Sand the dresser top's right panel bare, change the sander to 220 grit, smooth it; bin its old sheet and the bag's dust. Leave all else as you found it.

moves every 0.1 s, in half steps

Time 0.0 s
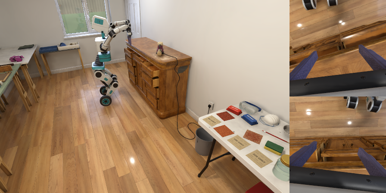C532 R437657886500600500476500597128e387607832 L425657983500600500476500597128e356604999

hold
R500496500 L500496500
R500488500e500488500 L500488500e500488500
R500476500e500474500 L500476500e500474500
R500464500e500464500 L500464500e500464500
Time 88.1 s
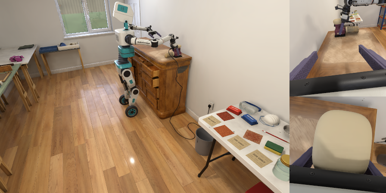C532 R602680811534593515539500408098e526626751 L543641919551531420415501447128e437608962

R459552477
R459550477
R457550474
R459550475
R459550475
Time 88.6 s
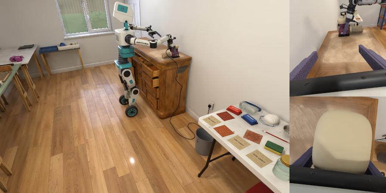C532 R594680807534593515539500408098e521626743 L543641919551531420415501447128e437608962

R459550475
R459550475
R459550475
R459550477
R459550477
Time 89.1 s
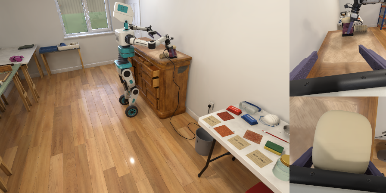C532 R585680803534593515539500408098e517626735 L543641919551531420415501447128e437608962

R457550476
R457548474
R459548475
R459548475
R457548476
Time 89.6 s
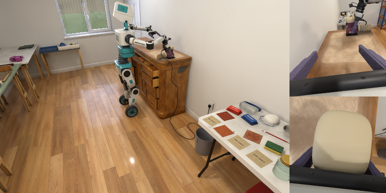C532 R576680799534593515539500408098e512625728 L543642919551531420415501447128e437608962

R457548476
R457548476
R457546474
R456546472
R454546469
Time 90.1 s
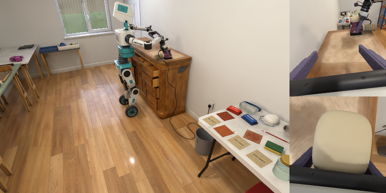C532 R567680795534593515539500408098e506624722 L544642919551531420415501447128e437608962

R455546467
R455544467
R457544468
R463544474
R472544482
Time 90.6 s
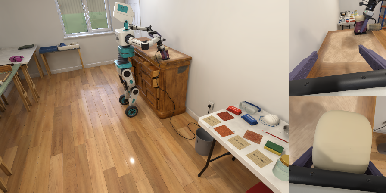C532 R559680789534593515539500408098e498622716 L543642919551531420415501447128e437608962

R479542486
R481542487
hold
R486542490
hold
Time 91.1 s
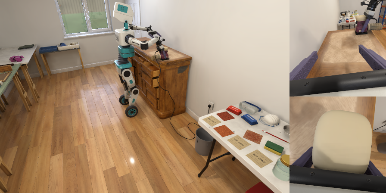C532 R557680788534593515539500408098e496622714 L543641919551531420415501447128e437608962

hold
hold
hold
R495542497
R496542501
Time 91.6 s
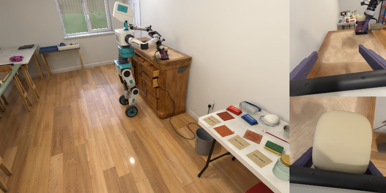C532 R557680788534593515539500408098e496622714 L543641919551531420415501447128e437608962

R493542511
R488542522
R484540531
R482540537
R482540539
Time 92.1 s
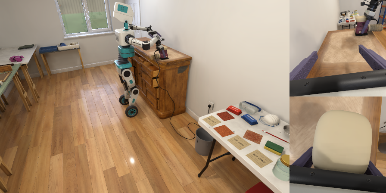C532 R555680796534593515539500408098e500623717 L543641919551531420415501447128e437608962

R481540541
R480540538
R478540536
R479540534
R477540531
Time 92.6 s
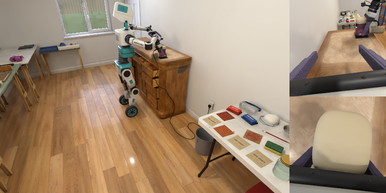C532 R552680806534593515539500408098e507626724 L544641919551531420415501447128e437608962

R478540529
R477540531
R477540531
R477538531
R477538531
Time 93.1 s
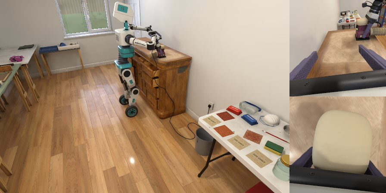C532 R548680814534593515539500408098e513627730 L544641919551531420415501447128e437608962

R477538531
R477538531
R478538529
R478538529
R477538531
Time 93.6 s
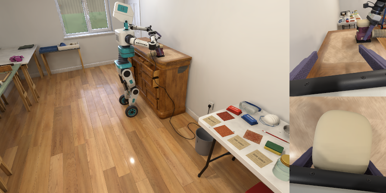C532 R544680822534593515539500408098e518629738 L544641919551531420415501447128e437608962

R477538531
R478538529
R480538530
R479538532
R477538531
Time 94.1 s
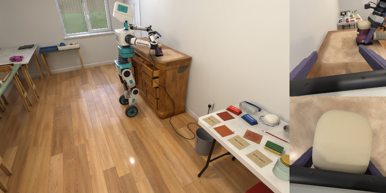C532 R540680831534593515539500408098e523631747 L544641919551531420415501447128e437608962

R478538529
R478538529
R478538529
R479538532
R479538532
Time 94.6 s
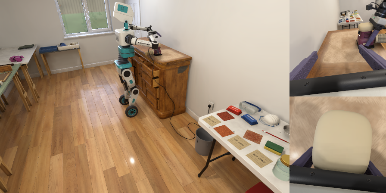C532 R537680840534593515539500408098e526632757 L544641919551531420415501447128e437608962

R480538530
R478538529
R478538529
R480538530
R480538530
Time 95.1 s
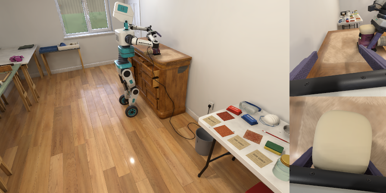C532 R533680848534593515539500408098e529633766 L544641919551531420415501447128e437608962

R479538532
R477538533
R475538533
R473536532
R471536532
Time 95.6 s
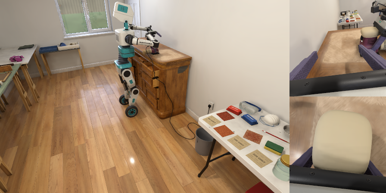C532 R528680857534593515539500408098e529633777 L544641919551531420415501447128e437608962

R471536534
R472536534
R479536525
R483538516
R487538509
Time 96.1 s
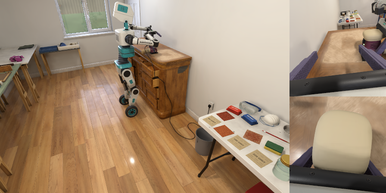C532 R524680864534593515539500408098e529634786 L544641919551531420415501447128e437608962

R490536508
R490536508
hold
hold
R494536498
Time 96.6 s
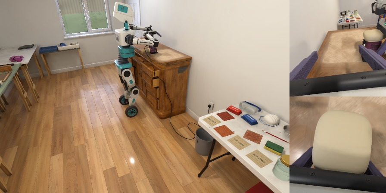C532 R523680865534593515539500408098e529634788 L544641919551531420415501447128e437608962

R513536474
R539536438
R554536411
R549538409
R541538416 L505502497
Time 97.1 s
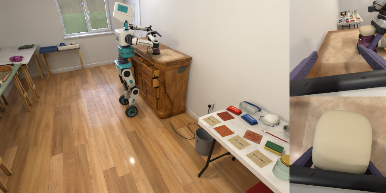C532 R533680850534593515540501408098e529633770 L544641919551531420415501447128e437608962

R538538419 L504504501
R534538441
R527538474
R526538496
R526538503
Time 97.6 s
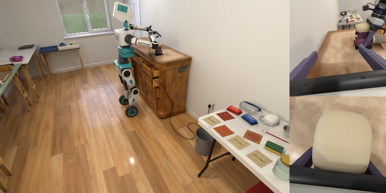C532 R541680842534593515539501408098e527633758 L543641919551531420415501447128e437608962

R526540505
R526540505
R526540505
R526540505
R525540507
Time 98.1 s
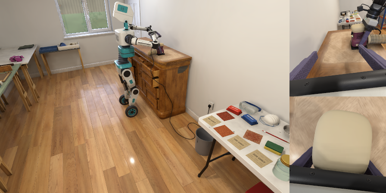C532 R548680845534593515539501408098e527633761 L543641919551531420415501447128e437608962

R525540507
R525540507
R526540505
R526542505
R526542505
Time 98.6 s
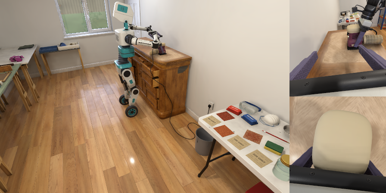C532 R554680848534593515539501408098e528632764 L543641919551531420415501447128e437608962

R526542505 L506504502
R525542507
R525544507
R525544507
R526544505
